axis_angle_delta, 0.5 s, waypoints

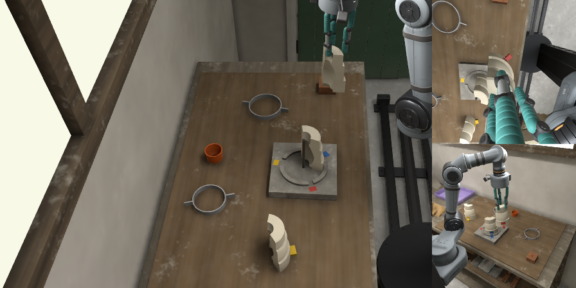R 422 -143 371, 0 -1 -100, -69 -73 0, 36. Base. Camera 493 1037 1290, 18 -65 -74, -98 -13 -12

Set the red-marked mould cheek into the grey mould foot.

position: 2.3 10.4 2.2; rotation: 0.01 0.00 -1.00 35.3; gripper: 0.1
base: 0.0 0.1 0.0
